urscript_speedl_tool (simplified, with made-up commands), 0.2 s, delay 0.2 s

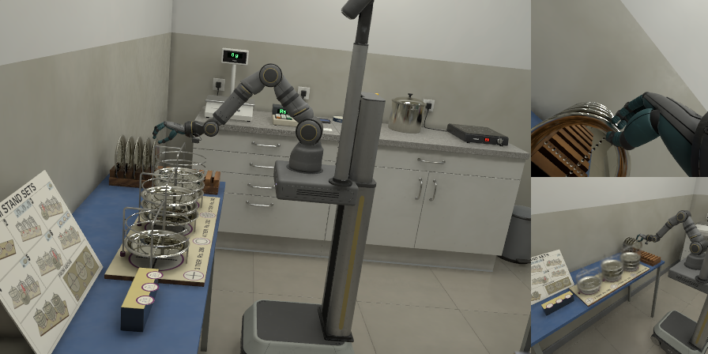R -377 501 2055, -69 72 -1, -72 -69 -2, 15, tips 13 26 104, 18 53 106, 3 53 105. Base. Camera 1511, 3 29 96, 99 -10 0

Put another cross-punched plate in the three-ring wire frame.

speedl(in_tool([-0.001, 0.003, 0.001, 0.00, 0.00, 0.00]), a=5)
rq_move(253)
set_thumb([0.000, 0.011, 0.000])
set_index([0.000, -0.015, 0.001])
set_middle([-0.001, -0.012, 0.000])
set_base([0.000, 0.000, 0.00])
